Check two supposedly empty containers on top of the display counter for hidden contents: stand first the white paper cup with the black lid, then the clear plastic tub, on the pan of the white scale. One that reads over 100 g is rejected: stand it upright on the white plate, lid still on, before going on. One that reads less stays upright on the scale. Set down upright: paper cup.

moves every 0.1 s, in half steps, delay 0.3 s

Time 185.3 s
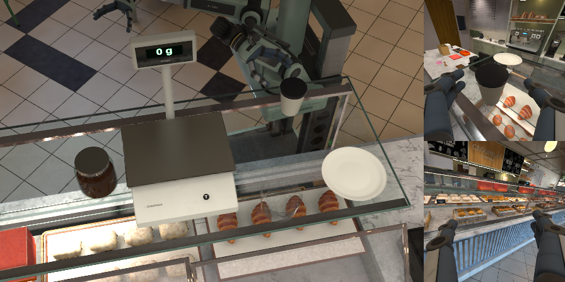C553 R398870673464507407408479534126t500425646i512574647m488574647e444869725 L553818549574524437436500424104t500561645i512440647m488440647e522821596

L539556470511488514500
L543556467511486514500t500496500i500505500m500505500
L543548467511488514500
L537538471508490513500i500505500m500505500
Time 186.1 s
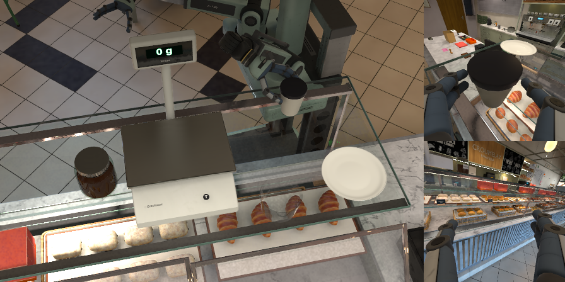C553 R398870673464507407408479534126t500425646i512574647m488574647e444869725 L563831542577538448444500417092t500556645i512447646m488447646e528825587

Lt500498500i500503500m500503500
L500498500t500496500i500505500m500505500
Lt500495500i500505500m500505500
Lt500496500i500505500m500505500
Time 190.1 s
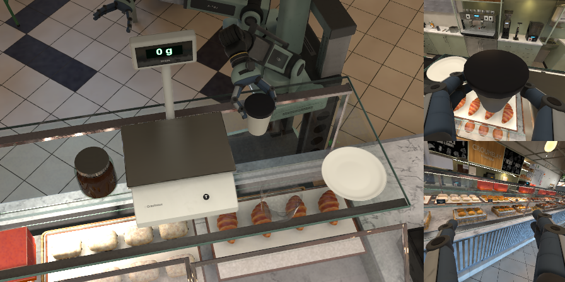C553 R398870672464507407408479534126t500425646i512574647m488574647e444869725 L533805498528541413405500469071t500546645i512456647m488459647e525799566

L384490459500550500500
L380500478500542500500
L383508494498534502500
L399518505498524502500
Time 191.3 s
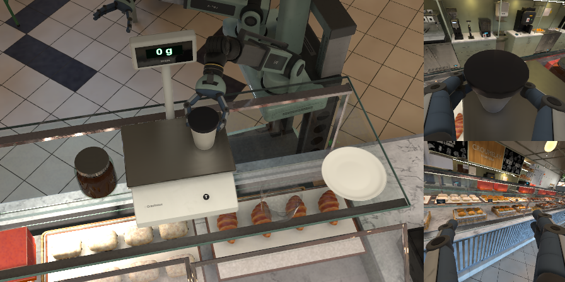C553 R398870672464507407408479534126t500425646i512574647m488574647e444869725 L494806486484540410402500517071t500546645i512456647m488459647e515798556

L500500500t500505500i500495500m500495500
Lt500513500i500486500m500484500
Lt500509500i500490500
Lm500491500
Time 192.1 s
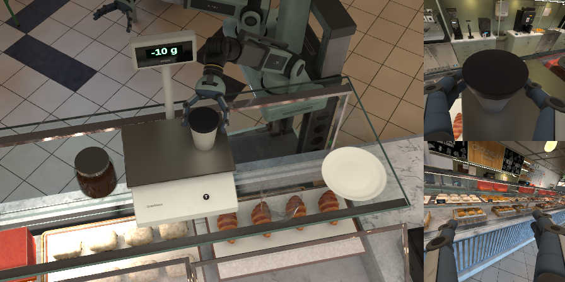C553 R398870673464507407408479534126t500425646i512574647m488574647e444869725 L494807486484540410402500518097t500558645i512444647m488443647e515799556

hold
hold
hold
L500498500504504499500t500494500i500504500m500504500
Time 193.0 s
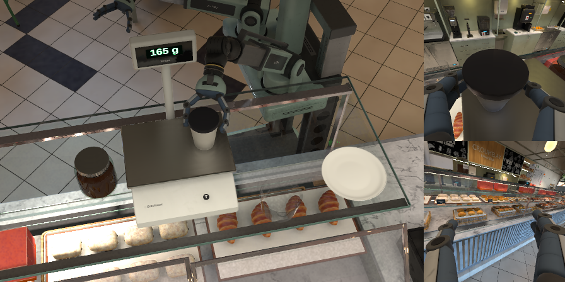C553 R398870673464507407408479534126t500425646i512574647m488574647e444869725 L494807486483543411402500519090t500553645i512447647m488446647e516798555

L500492500529518490500i500503500m500502500
L500494500521514494500i500501500m500501500
L500496500513508495500t500497500i500503500m500502500
Lt500499500i500499500m500501500
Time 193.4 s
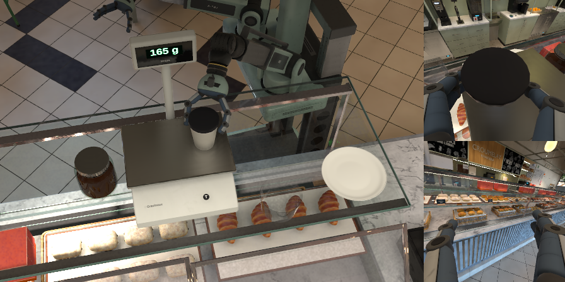C553 R398870672464507407408479534126t500425646i512574647m488574647e444869725 L495807486477558422404500529087t500553645i512449647m488448647e518790550

L500498500i500499500
Lt500496500i500505500m500504500
Li500505500
Li500505500m500504500
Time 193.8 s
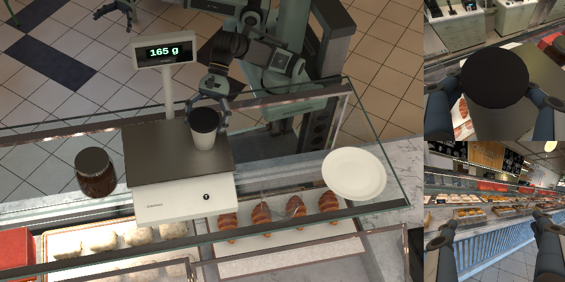C553 R398870672464507407408479534126t500425646i512574647m488574647e444869725 L495806486475564427406500533085t500551645i512450647m488449647e519785546

Lt500498500i500505500m500505500
Lt500498500i500501500
Lt500502500m500505500
Lm500505500
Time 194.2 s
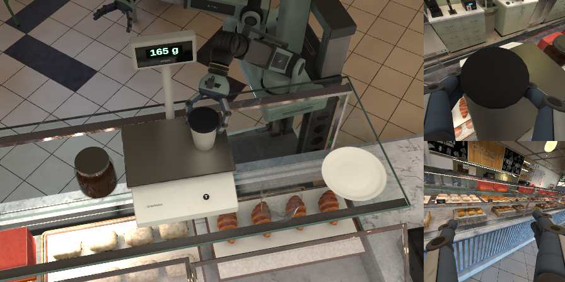C553 R398870672464507407408479534126t500425646i512574647m488574647e444869725 L495806486475564428406500533077t500548645i512454646m488453647e519785546

Lm500505500
Lt500496500i500503500m500502500
Lt500492500i500505500m500503500
L500498500t500489500i500507500m500506499
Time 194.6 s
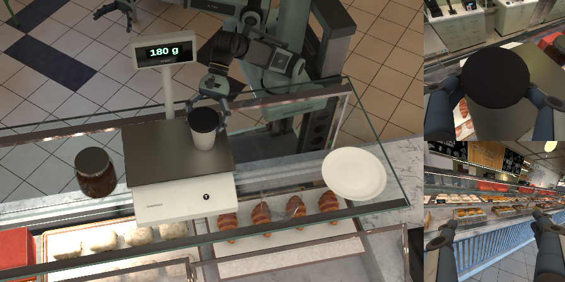C553 R398870672464507407408479534126t500425646i512574647m488574647e444869725 L495806486475564428406500533077t500549645i512454646m488457647e519785546

L504490499
L509482496t500490499i500508499m500508499
L527472491m500508499
L542468486500498500500i500508500
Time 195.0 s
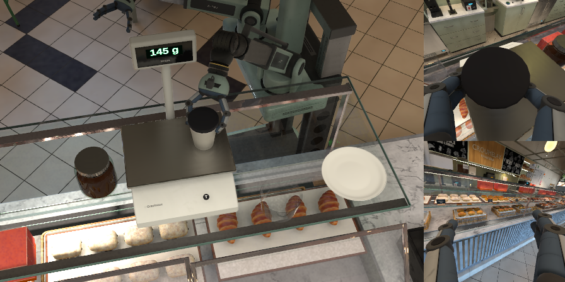C553 R398870673464507407408479534126t500425646i512574647m488574647e444869725 L494806486475564428406500533072t500547646i512456647m488458647e519785546

L548472483
L546478485
L531486490500498500500
hold
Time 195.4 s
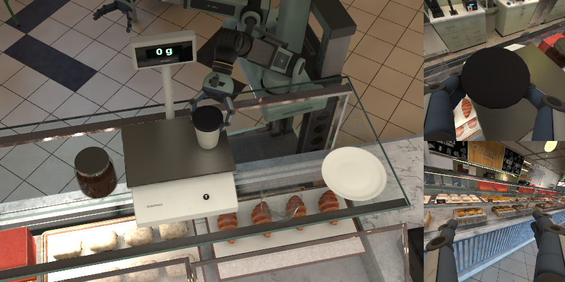C553 R398870672464507407408479534126t500425646i512574647m488574647e444869725 L499803485475564428405500533071t500546645i512457646m488459646e522782544

hold
hold
hold
hold
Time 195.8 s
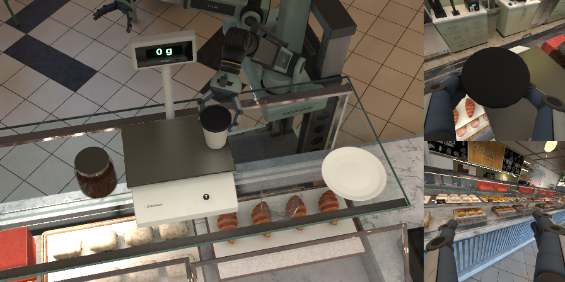C553 R398870672464507407408479534126t500425646i512574647m488574647e444869725 L503801483476564427405500532071t500546645i512457647m488459646e526780543

hold
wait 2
L510496498500498500500
L523494494500496500500
L548492485500490500500
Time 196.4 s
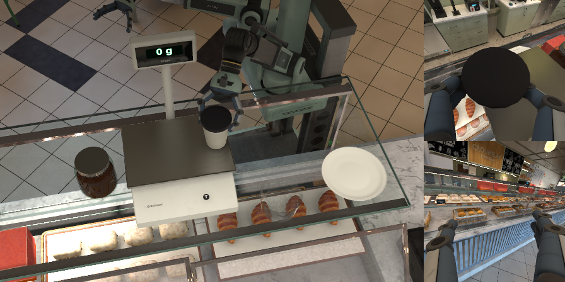C553 R398870672464507407408479534126t500425646i512574647m488574647e444869725 L504801483476564427405500532071t500546645i512457647m488459646e526779542

L573492476500486500500
L598492471500480500500
L616496470500478500500
L629504472500476500500
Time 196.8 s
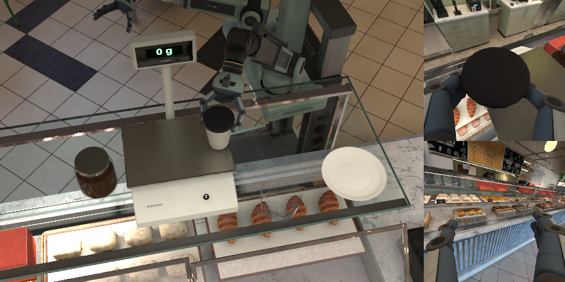C553 R398870672464507407408479534126t500425646i512574647m488574647e444869725 L507800482477564427405500530071t500546645i512457647m488459646e528779542

L634510477500476500500
L635518483500476500500
L635524491500478500500
L634530497500478500500
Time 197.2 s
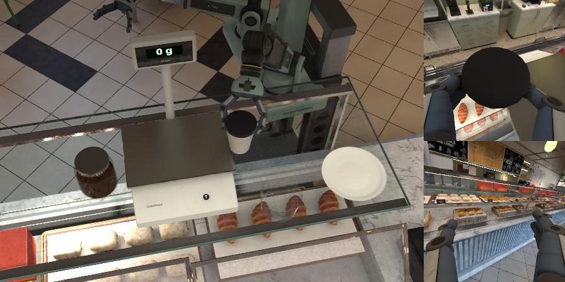C553 R398870672464507407408479534126t500425646i512574647m488574647e444869725 L523800477485565425402500519071t500546645i512457647m488459646e538779539

L635532501500478500500
L633534505500478500500
L634534509500480498500
L632536512500480498500
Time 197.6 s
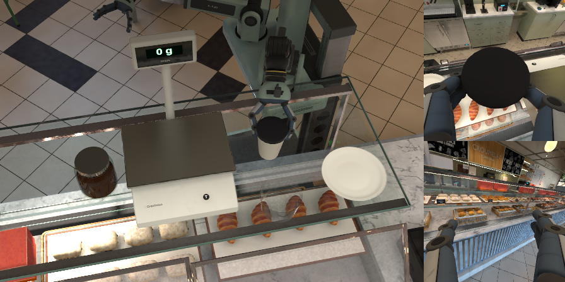C553 R398870672464507407408479534126t500425646i512574647m488574647e444869725 L545804475494565424400500507071t500546645i512457647m488459646e552783538

L632538512500480498500
L632540512500480500500
L630540510500480500500
L630544508500482500500
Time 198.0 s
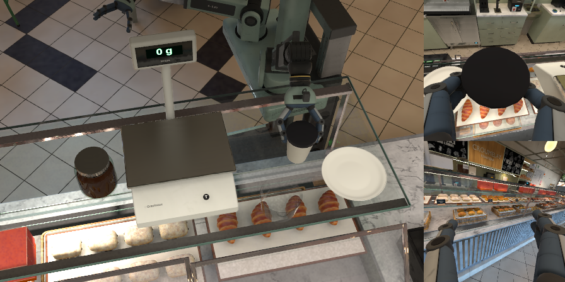C553 R398870672464507407408479534126t500425646i512574647m488574647e444869725 L566810475503564424400500496071t500546645i512457647m488459646e565788539

L625548505500482500500
L613550503500484500500
L598550500500484498500
L575552500500488498500
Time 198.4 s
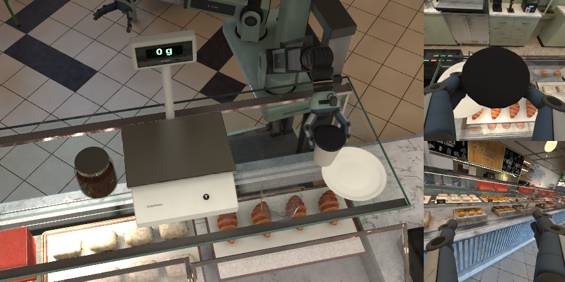C553 R398870672464507407408479534126t500425646i512574647m488574647e444869725 L587816477510564424401500486071t500546645i512457647m488459646e579794541

L553548498
L531540500500494500500
L516530501
L506518501
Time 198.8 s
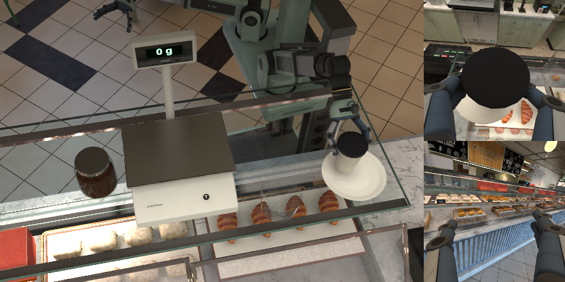C553 R398870672464507407408479534126t500425646i512574647m488574647e444869725 L604825477517564425402500478071t500546645i512457647m488459646e589802541

L500510502
L498504500
L498502500
R500500500
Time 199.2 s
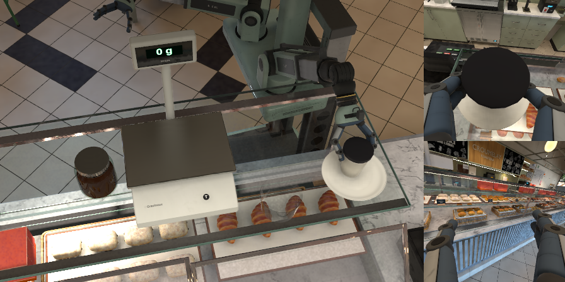C553 R398870672464507407408479534126t500425646i512574647m488574647e444869725 L608831477518564426403500476071t500546645i512457647m488459646e592807541

hold
hold
Lt500494501i500503500m500504501
Lt500511501i500489500m500488501
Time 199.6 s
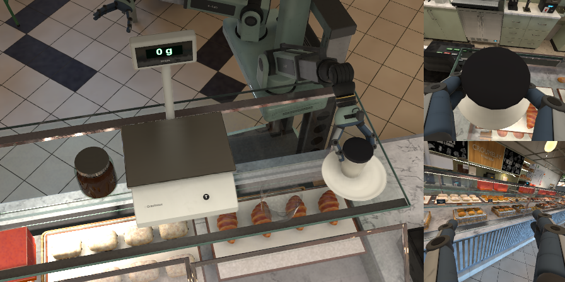C553 R398870673464507407408479534126t500425646i512574647m488574647e444869725 L608831477519564426403500475071t500546645i512457647m488459646e592808541

Lt500534495i500466496m500461495
L500500500t500550483i500450487m500445485
Lt500541481i500459486m500458485
Lt500524485i500473486m500478488
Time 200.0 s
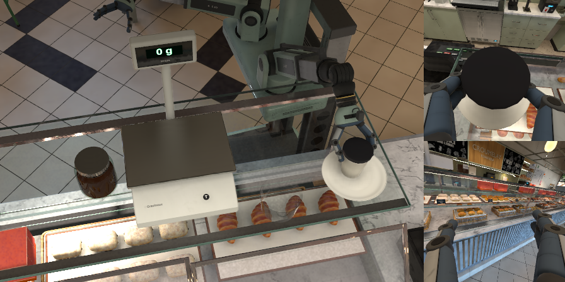C553 R398870673464507407408479534126t500425646i512574647m488574647e445869725 L608831477519564426403500475075t500548646i512455647m488457647e592808541

Lt500511492i500487491m500488492
hold
hold
L496492509t500498501i500503501m500504502
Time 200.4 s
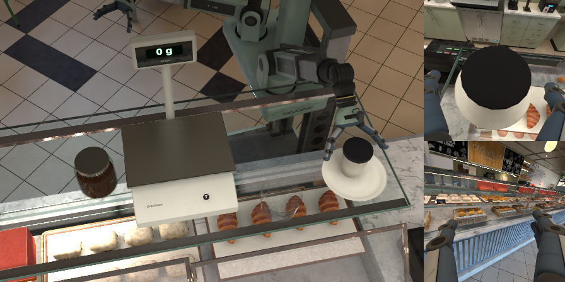C553 R398870672464507407408479534126t500425646i512574647m488574647e445869725 L608831477519564426403500475126t500593633i512404634m488405634e592808541

L494482520502502498500t500488509i500513507m500514508
L486464533504506491500t500488510i500512507
L480448545507512484500t500488509i500512508m500510506
L474438544510518476500t500489508i500513509m500511508
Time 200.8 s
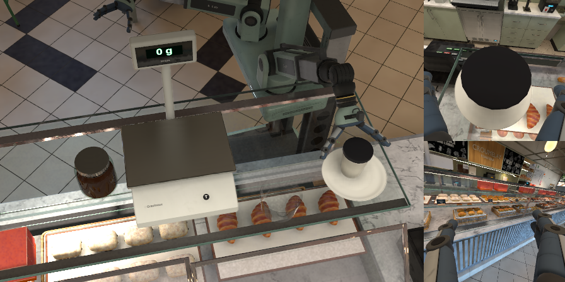C553 R398870672464507407408479534126t500425646i512574647m488574647e445869725 L608831477519564426403500475126t500601627i512399630m488399630e592808541

L468438537514524469500t500489507i500512508m500512508
L462444524516528466500t500490507i500513507m500514508
L456454514518530466500t500490505i500513504m500514505
L448464506518532466500t500491502i500512502m500513502
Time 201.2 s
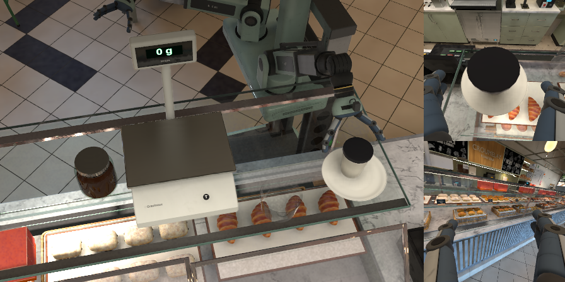C553 R398870672464507407408479534126t500425646i512574647m488574647e445869725 L606825483519565427402507481126t500586638i512415640m488413639e590802545

L441472501518532468500t500492501i500513501m500512501
L434482496518534468500i500506500m500510500
L429490493517534470500t500496500i500504500m500504500
L427496491517536472500t500492500i500500499m500500499
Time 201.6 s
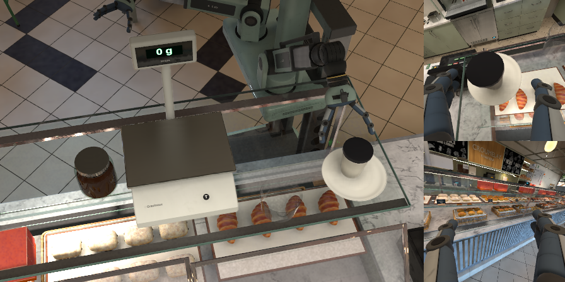C553 R398870672464507407408479534126t500425646i512574647m488574647e445869725 L599817486520568430403526497125t500573645i512431647m488431647e584794546

L423498490517536472500t500498501i500503500m500502500
L420502489518538474500t500499500m500502500
L419504489518538474500t500497499
L419508489518540474500
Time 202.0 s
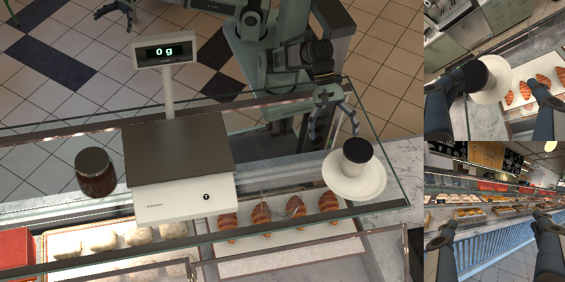C553 R398870672464507407408479534126t500425646i512574647m488574647e445869725 L589815485519571433411541518110t500566646i512439647m488439647e576790543

L418510487518540474500t500499500i500501500m500502500
L420512487518540476500t500496501i500505500m500505500
L424512484516540479500t500499500i500501500m500501500
L427514481516540479500t500499500i500499500m500499500
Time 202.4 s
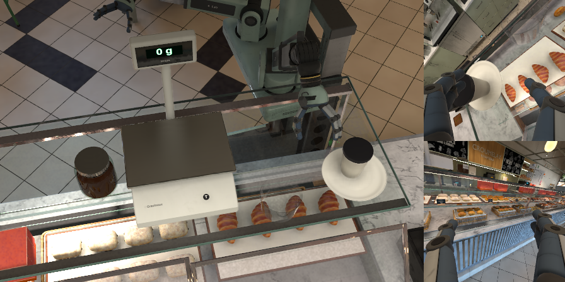C553 R398870672464507407408479534126t500425646i512574647m488574647e445869725 L577816483516575436423550540104t500562645i512441647m488440647e567788540

L431516480519540480500
L434520476519540480500
L440522473519542482500m500499500
L448524471519542482500
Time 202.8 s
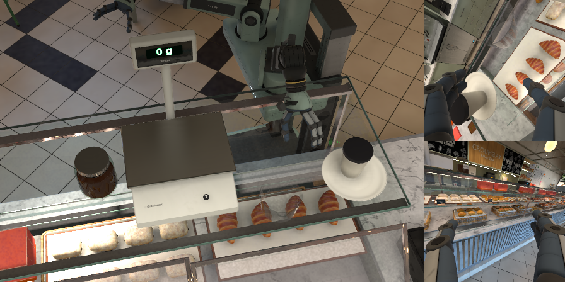C553 R398870672464507407408479534126t500425646i512574647m488574647e445869725 L564818481513579440441555559101t500560646i512442647m488443647e559788535

L453526468521542484500
L461528465522540486500
L467530466520538488500
L476530468518532488500
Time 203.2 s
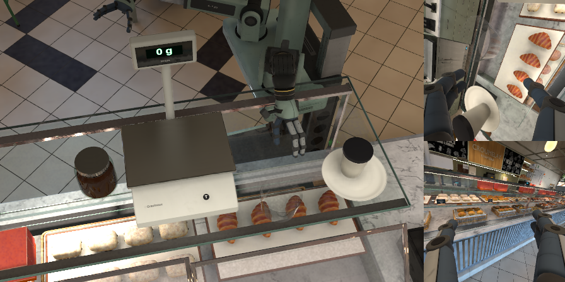C553 R398870672464507407408479534126t500425646i512574647m488574647e445869725 L555822477509584446462553576102t500561646i512441647m488441647e552788528

L481530473515528491500
L488526482511520494500
L492522487
L497514494504506499500
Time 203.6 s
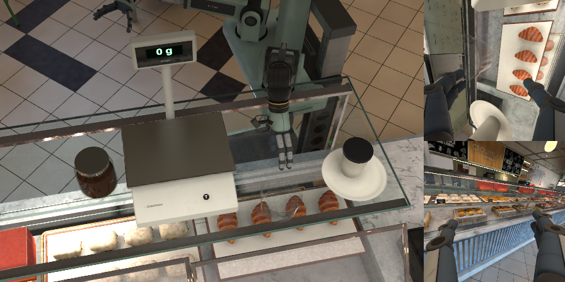C553 R398870672464507407408479534126t500425646i512574647m488574647e445869725 L549827472505589454483546587102t500561646i512441647m488441647e549789519

hold
L500502500500502500500
hold
hold
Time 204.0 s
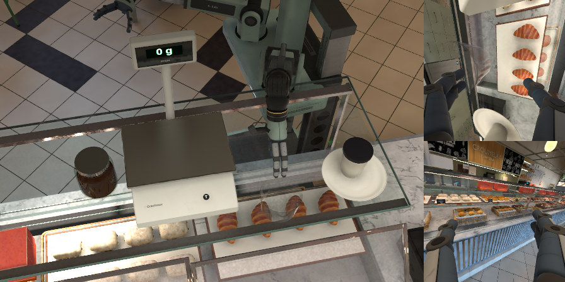C553 R398870672464507407408479534126t500425646i512574647m488574647e445869725 L547831469504591459492542591102t500561646i512441647m488441647e549791514

hold
L496502501500498500500
L496508501500496500500
L492516501500494500500
L492522501500492500500
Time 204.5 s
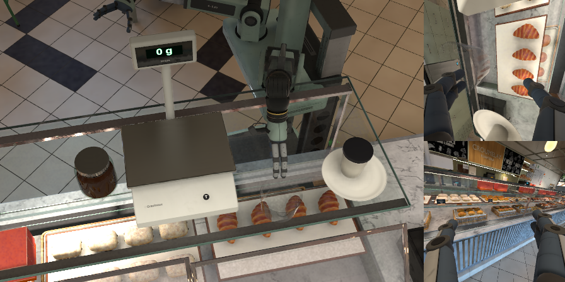C553 R398870672464507407408479534126t500425646i512574647m488574647e445869725 L547832469503591459492542591102t500561646i512441647m488441647e549791514

L490524502500492500500
L492522501500492500500
L492516501500494498500
L494510501
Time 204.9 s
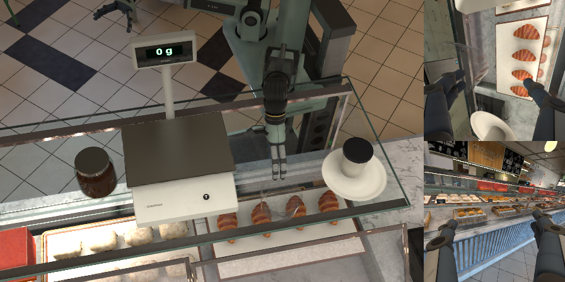C553 R398870672464507407408479534126t500425646i512574647m488574647e445869725 L547834469505591459489541590102t500561646i512441647m488441647e548793514

L496504501500496500500
L498502500500498500500
hold
hold
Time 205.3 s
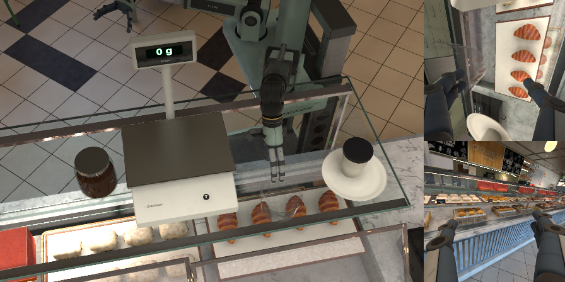C553 R398870672464507407408479534126t500425646i512574647m488574647e445869725 L546837469506591459487542590102t500561646i512441647m488441647e546796514

hold
L499500504
L499502506
L500504508
L498504509
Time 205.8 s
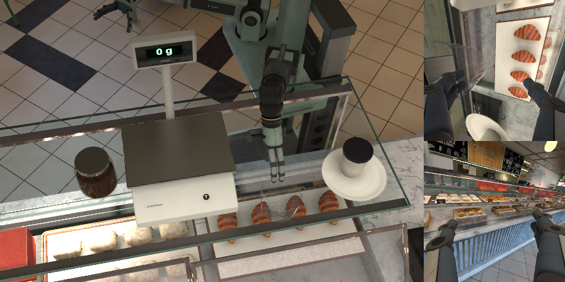C553 R398870672464507407408479534126t500425646i512574647m488574647e445869725 L545837469507591459486542590102t500561646i512441647m488441647e546796514

L498502511
L499500514
L500498522
L498498533500502500500
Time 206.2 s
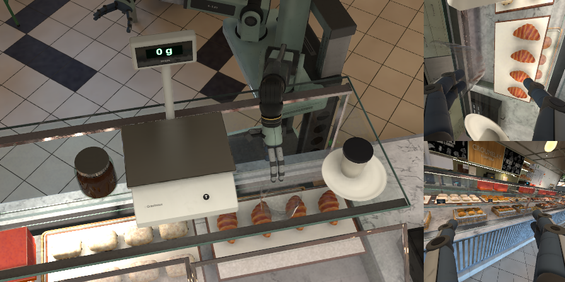C553 R398870672464507407408479534126t500425646i512574647m488574647e445869725 L545838470507591459486542590102t500561646i512441647m488441647e546797515

L498498545
L498498555500504500500
L498498565500504500500
L497498572500504500500
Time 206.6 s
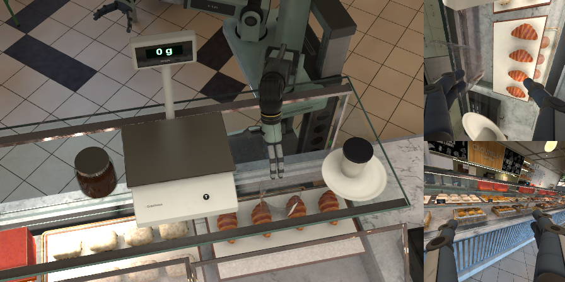C553 R398870672464507407408479534126t500425646i512574647m488574647e445869725 L545838474506591459486542590102t500561646i512441647m488441647e546798518

L496498574500504500500
L496498574502504500500
L497498570502504500500
L497498562
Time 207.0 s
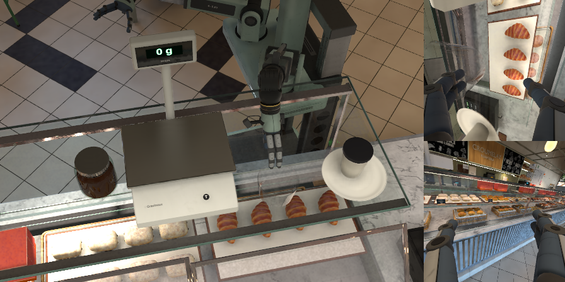C553 R398870672464507407408479534126t500425646i512574647m488574647e445869725 L545838484506591458488542590102t500561646i512441647m488441647e546798527

L499498547500502500500
L498498533500502500500
hold
L500498510
